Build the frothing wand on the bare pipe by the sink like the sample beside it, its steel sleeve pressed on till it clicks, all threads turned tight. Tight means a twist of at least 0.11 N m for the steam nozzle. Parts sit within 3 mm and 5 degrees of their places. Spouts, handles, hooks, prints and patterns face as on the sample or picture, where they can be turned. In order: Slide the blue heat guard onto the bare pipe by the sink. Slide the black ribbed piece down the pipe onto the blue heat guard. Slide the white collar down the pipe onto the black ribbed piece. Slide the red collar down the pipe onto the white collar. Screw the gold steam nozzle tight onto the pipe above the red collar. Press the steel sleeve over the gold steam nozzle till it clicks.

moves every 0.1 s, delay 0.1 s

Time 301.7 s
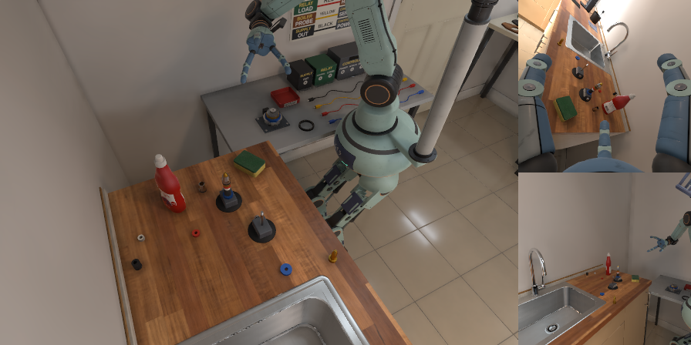C549 R503631469504516401405471491142t500418647i571541647m429541647e563573495

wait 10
B502502502
B508507508
B516514517
B524521525
B530526530
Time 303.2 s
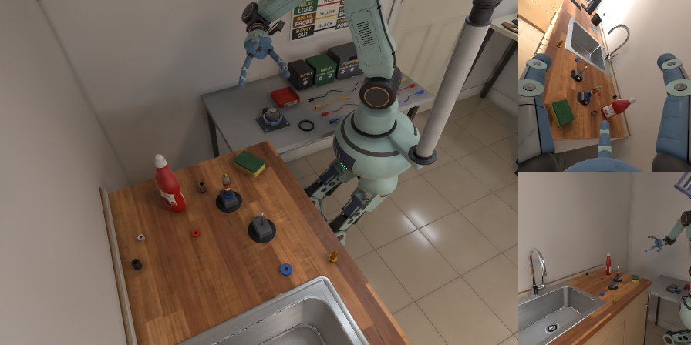C549 R501631461507516402405471488142t500418647i571541647m429541647e561574490

B535531536
B537534539
B538536541
B537534540
B536532538
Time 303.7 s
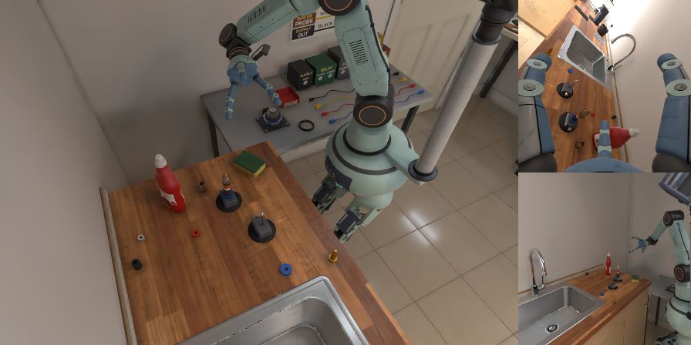C549 R493631422521516404408471475142t500418647i571541647m429541647e550573462

B533530535
B528525529
B521519522
B514513515
B507506508
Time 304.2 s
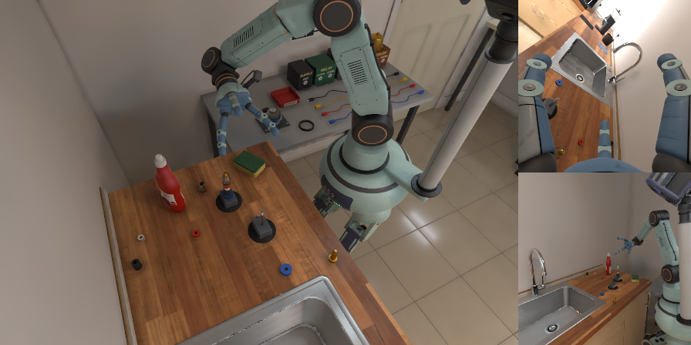C549 R492631392532516407411471465142t500418647i571541647m429541647e543573436

hold
hold
hold
hold
hold
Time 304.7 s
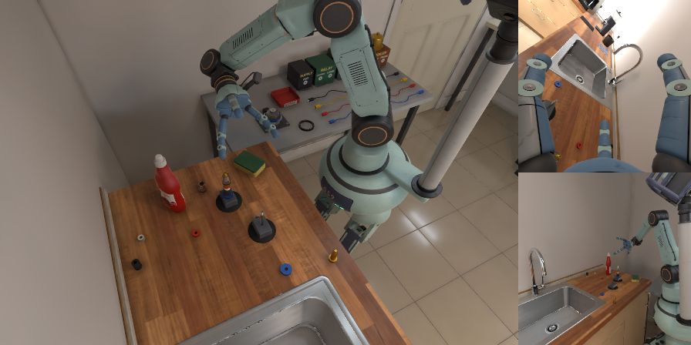C549 R492631391533516407411471464142t500418647i571541647m429541647e543574434

hold
hold
R504506495504499497500t500509500i492495500m508495500
R509512489510498493500t500512500i490494500m510494500
R515520484517497489500t500511500i490495500m510495500
R519526481522496486500t500508499i491495499m509495499
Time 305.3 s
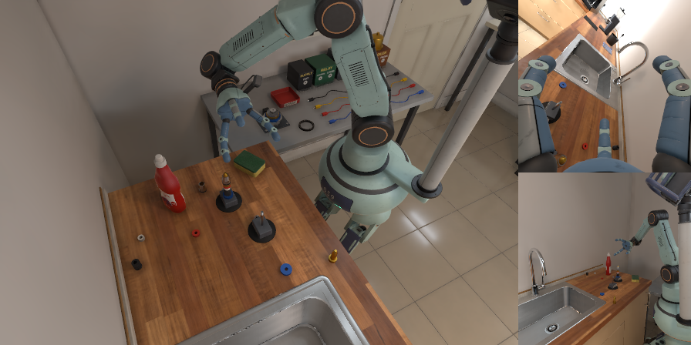C549 R494633389535520409411478461131t500426647i564537647m436537647e544573432

R523531480527496485500t500506500i491495500m509495500
R525532482529497486500t500505500i491494500m509494500
R525532486531499489500t500506500i490494500m510494500
R523532489532500492500t500507500i490494500m510494500
R521530492531502495500t500508500i490495500m510495500
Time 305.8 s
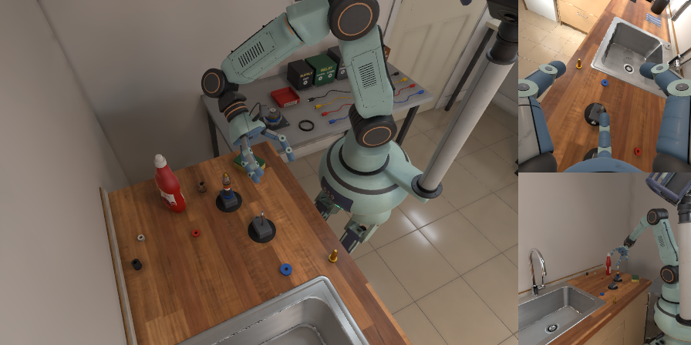C549 R507651380549551429413523456103t500437647i550529647m450529647e549571426

R519529493531503498500t500508500i490494498m510494498
R516527495531504502500t500508500i490494494m510494494
R512524497529506506500t500508500i490494491m510494491
R508521496526508510500t500508500i489494488m511494488
R504518494524509513500t500511494i496498494m504498494
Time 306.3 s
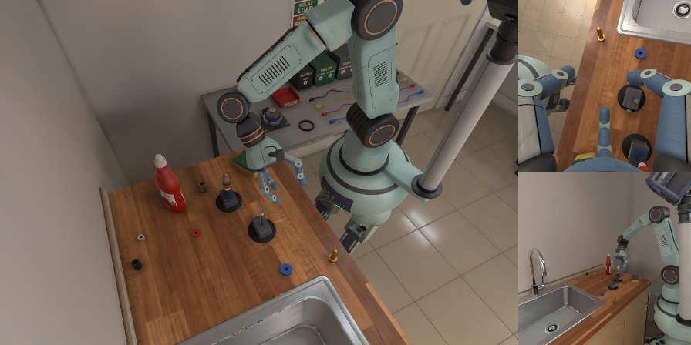C549 R517667378546581464411543482070t500449647i534520641m466519641e557569422

R500514491521510517500t500512491i497498495m503498495
R497510487517510521500t500512489i499499498m502499498
R495504479511511524500t500511493i496498498m504498498
R495497471504511525500t500515497i485492492m515492492
R498489462496510525500t500499501i500500499m500500499
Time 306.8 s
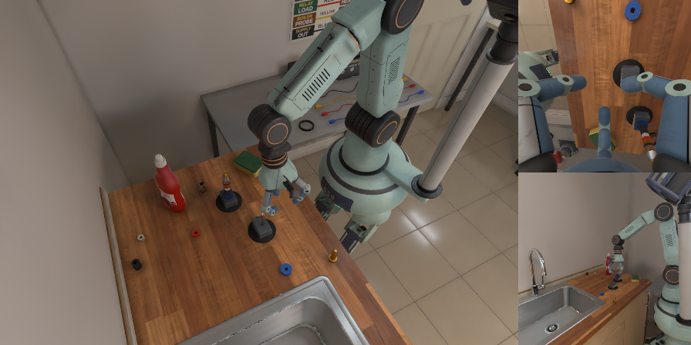C549 R516675372511599491401512510047t500467636i527516633m473516633e567566422

R502484455490508523500t500499498i501500500m499500500
R508481454485506518500t500495497i507504503m493504503
R512481459484504513500t500499497
R511485469487502508500
R509490480491501504500
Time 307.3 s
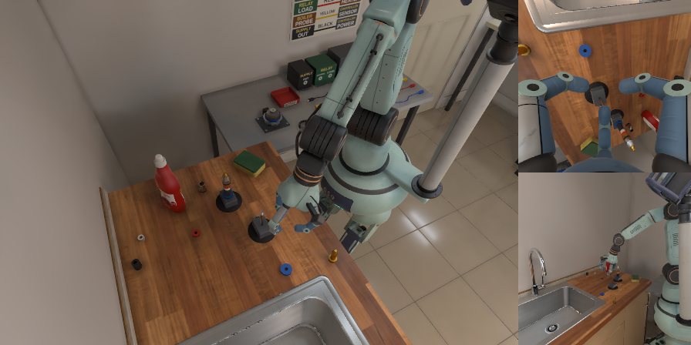C549 R517666349472593475406479525044t500469633i526515632m475515632e574565428

R505496491495500502500
R501499498
hold
hold
R500500500
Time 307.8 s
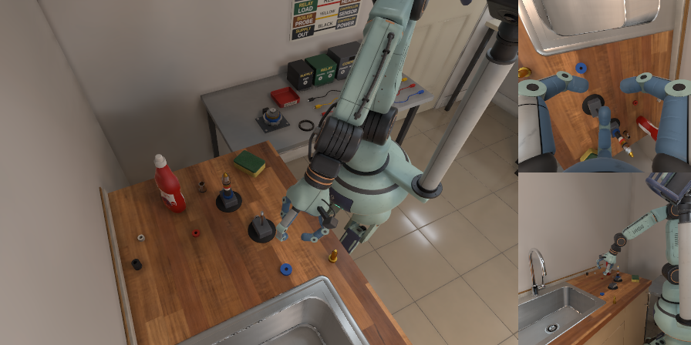C549 R519664343468589467407477527045t500469633i526515632m474515632e575564430

hold
R500502500
R500508501e500507500
R501515501e500516501
R501521501e500522501
R501524501500500500500e499523499
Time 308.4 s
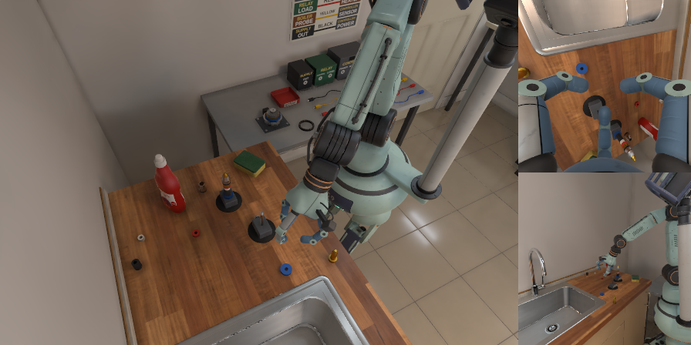C549 R519668343469589467407477527045t500469633i526515632m474515632e575567430

R499523500e499522499
R499522499e499521499
R500521499e499520500
R500520500e500520500
R499518500e500520501
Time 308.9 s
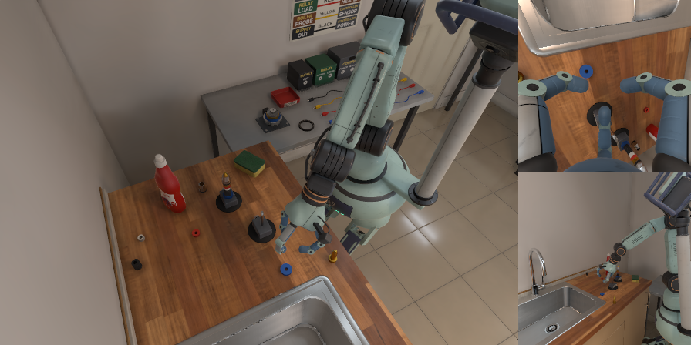C549 R519680343469589467406477527045t500469633i526515632m474515632e575579429

R499519500e500520501
R500521500e499520500
R500520500e499519500
R500519500e499519501
R500514500e500519503
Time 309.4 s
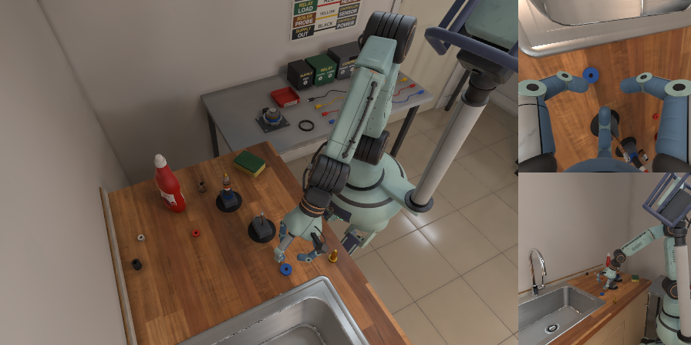C549 R519691343469589467407477527045t500469633i526515632m474515632e574590429

R500507500e501513504
hold
hold
hold
hold
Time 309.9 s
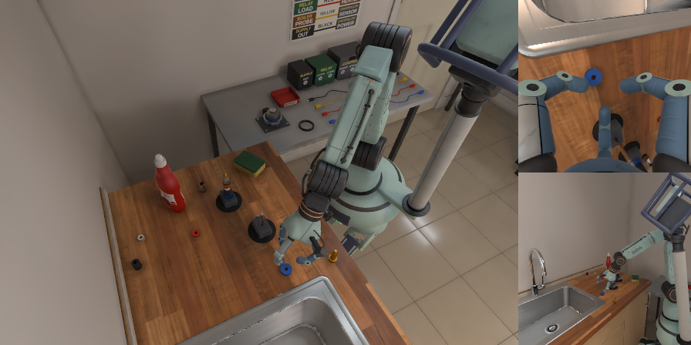C549 R519695343469589467407477527045t500469633i526515632m474515632e574596430

R500502499
R497509492
R494516486
R494520488
R497520494499500500500
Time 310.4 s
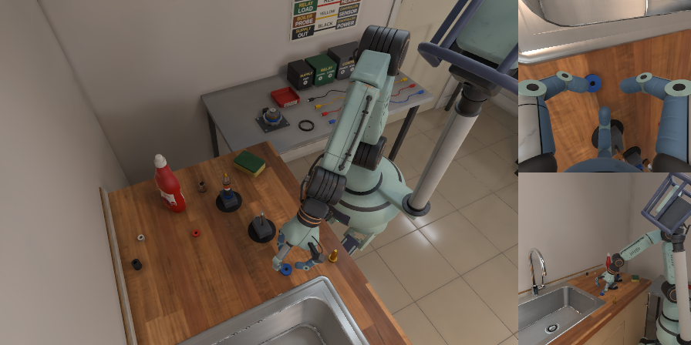C549 R518698340469589468407477527045t500469633i526515632m474515632e572596426

R499517498
R500514500
R500511500
R500507500
R500504500
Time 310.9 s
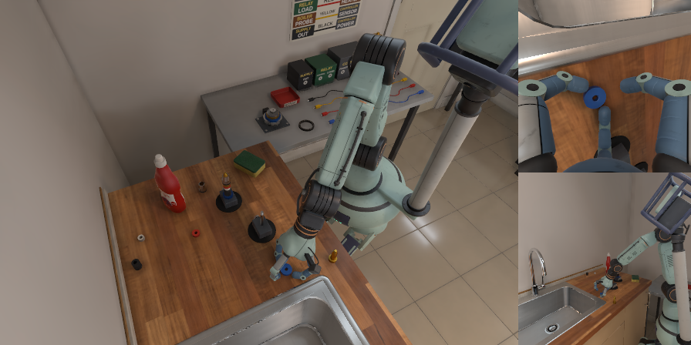C549 R517707339469589467406478528045t500469633i526515632m474515632e568598420

hold
hold
R499502501t500509501i496498501m504497501
R498502501
Rt500505500i496497500
Rt500498500i495497499m499500500
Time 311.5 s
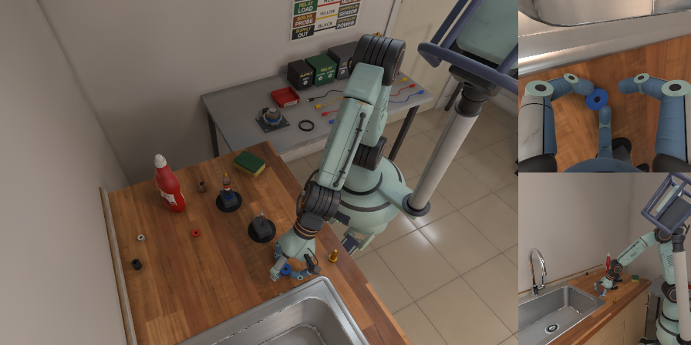C549 R517707339469589467406478528036t500476633i523514633m477514633e568598420

R499501501t500498499i499499499m500498499
Rt500501499i497498498m503497498
Rt500504498i496498497m505496497
Rt500504499m505497498
R500499500i497498499m505496498
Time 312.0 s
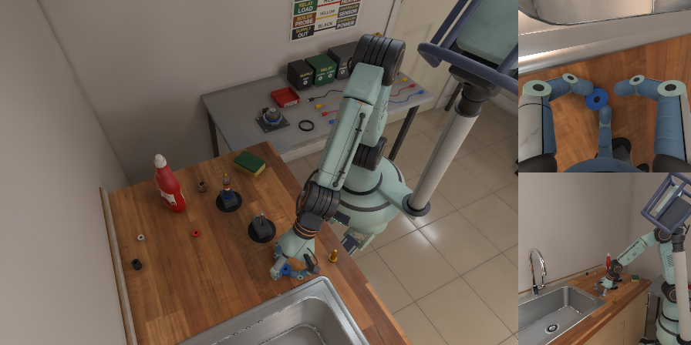C549 R517708339469589467406478528032t500475632i519511630m478514632e568598420

R500491500i499499500m504496498
R500480501t500502499i502501501m501496499
R498467507500501500500
R495458514500502500500
R490456523500503500500
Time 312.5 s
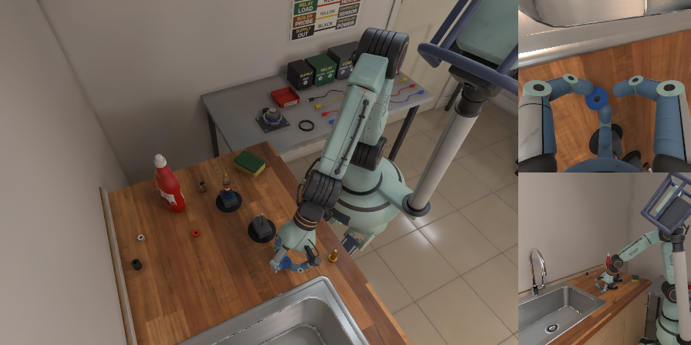C549 R516697341469589467407478528032t500475632i519511631m478514632e571597425

R487458532500503500500
R485464538500503500500
R483468541501504500500i499500500m503496498
R482473543501504500500t500503499i498499500
R482478543501503500500m504495498
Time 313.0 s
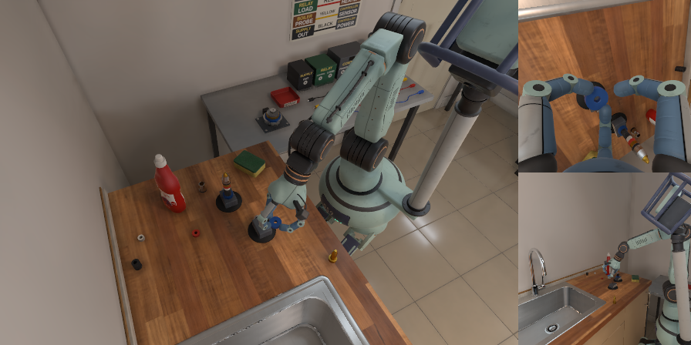C549 R508676360467589469409478534032t500475632i519511631m478514632e584595439

R484492537501502500500i498499499
R487506528500502500500t500504498
R492516516i499499500
R497518507501501500500t500503499i501500501m502496499
R500512502
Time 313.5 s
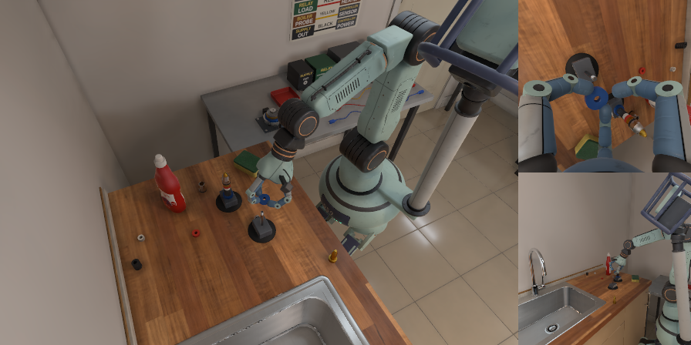C549 R501677375466589469410478537031t500475632i517510630m478514633e592595439

Ri501501501
hold
R499500500
R499501499
R498502493500500501500
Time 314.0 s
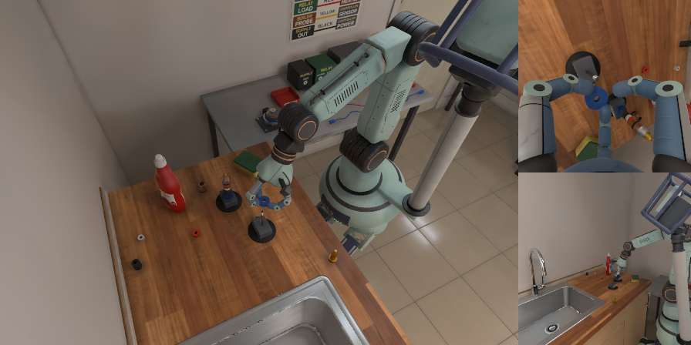C549 R501679375466589470410478537031t500476633i518510631m477514633e592595439

R497503487501500502500
R496504486501500502500
R497504490501500502500
R499504494
R500505498
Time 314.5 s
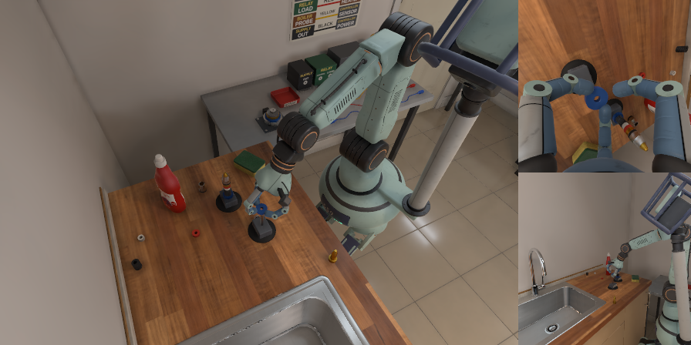C549 R500681370463589472411474537031t500476633i518510631m477514633e587595438

R500505500
R500506500
R500508500
R500510500
R500514500
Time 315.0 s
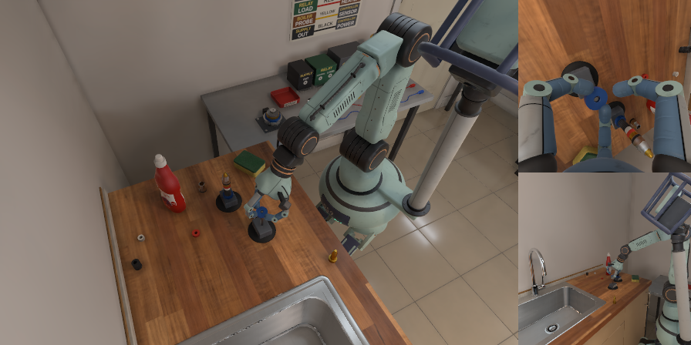C549 R500684369463588472411474537032t500476632i518510631m477514633e586595437

R500519500
R500523500
R500525500
R500519500
R500513500
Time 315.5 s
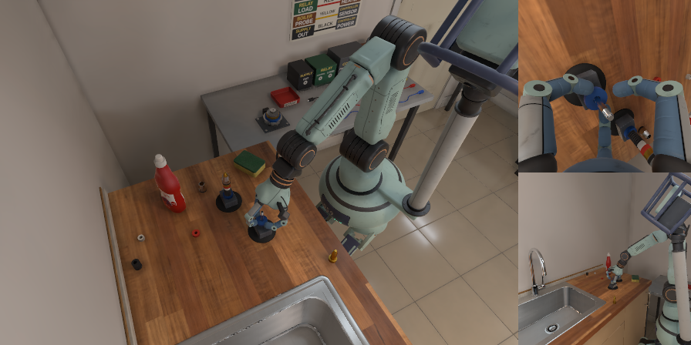C549 R500695370463589472411474537032t500476633i518510631m477513633e582595434

R500509500
R499506500
R500504500
hold
R500501500t500502500m504496498
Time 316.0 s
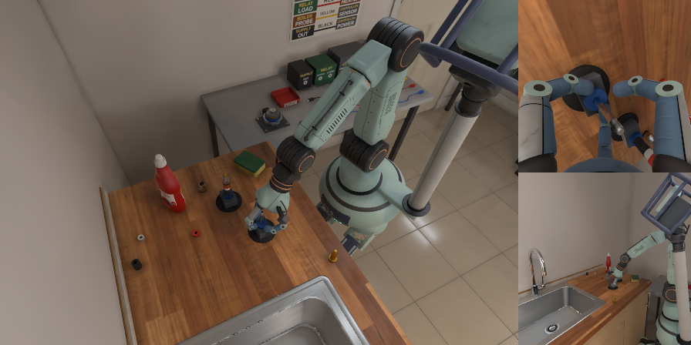C549 R500699369463588472411474537031t500476632i518510631m477514633e580595432

Rm504495497
Rm504496498
R500501500501501500500t500501500m501499500
R500501500501502500500t500499500i501501500m499501500
R500501500500502500500t500496500i503502500m497502500
R500499500t500496500i503502500m497501500
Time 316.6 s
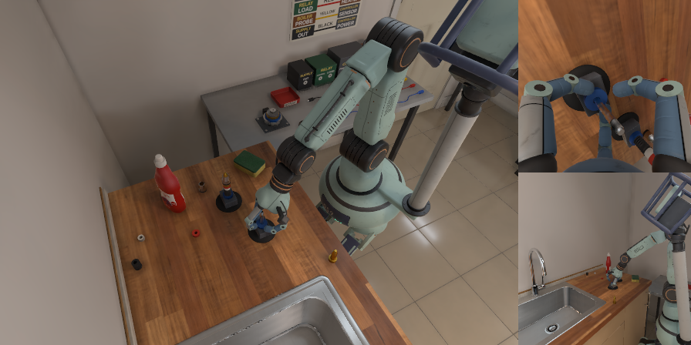C549 R500699369463589473411474538031t500476632i518511631m477514633e579595432

R500491500500501500500
R500479500i502501500m500499500
R500465501i503501501
R499456501i503501501
R495455499500499500500
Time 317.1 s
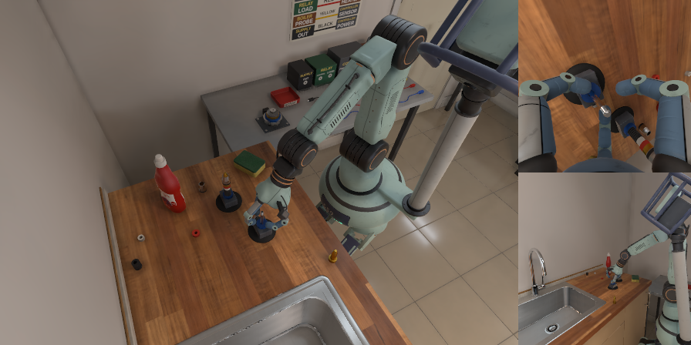C549 R500690369462589473412474539038t500472632i521513631m475515633e583595435

R489463497500498500500
R474476492500496500500i501501500
R459488488499495500500
R450498486499494500500
R449504486499493500500
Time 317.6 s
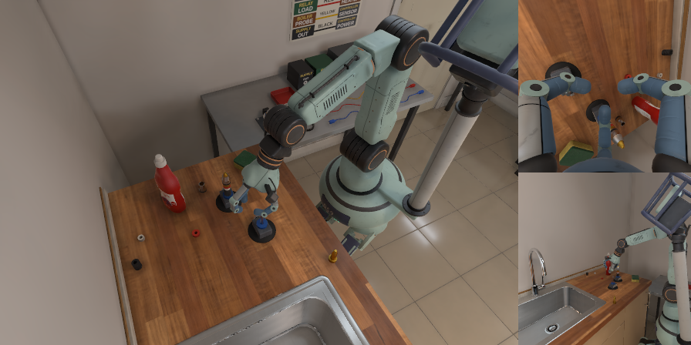C549 R489674366464589470410475535040t500472632i524514632m475515633e581595432

R449508486498493501500
R449510486498492501500
R449511486498492501500
R449512486498492502500
R450513486498492502500
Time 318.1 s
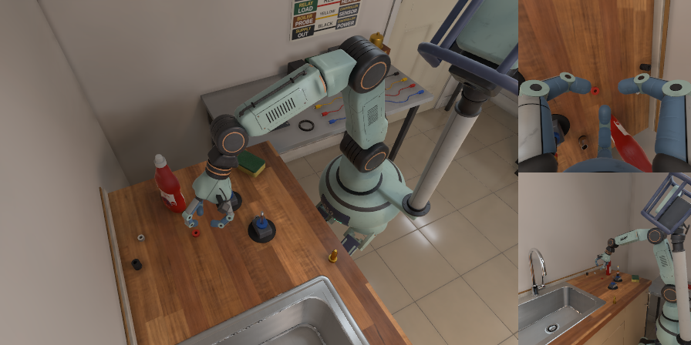C549 R461678358469588464405476522040t500472632i524514632m476514633e556602418

R450514486498492502500
R449514486497493502500
R451514486497494501500
R453514487498494501500
R457513488499495502500
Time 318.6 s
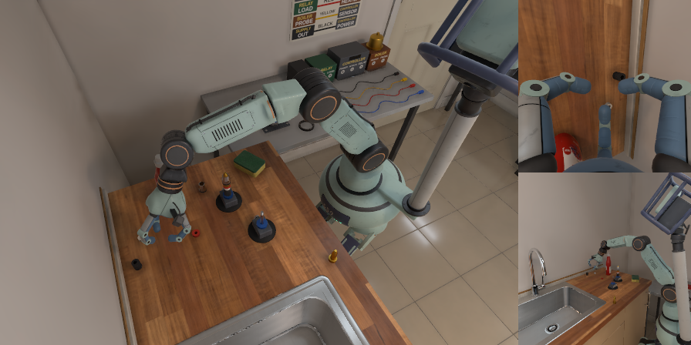C549 R434685350473586456404475509040t500472632i524514632m476514633e530618410

R468510491499497502500
R479507495
R490503498
R497501499499500501500
hold
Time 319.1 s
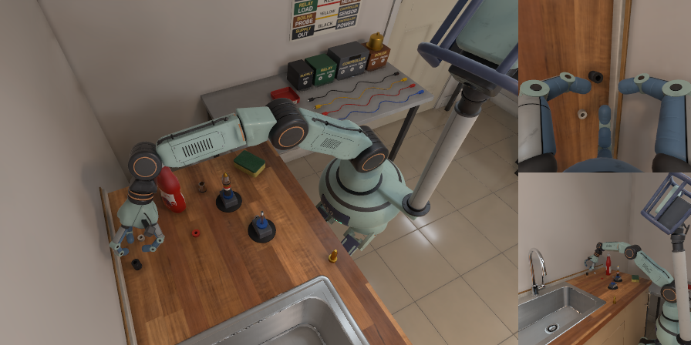C549 R419690346475585454404474504040t500472632i524514632m476514633e516635407

hold
R495509491
R492518482
R493523484
R496521492
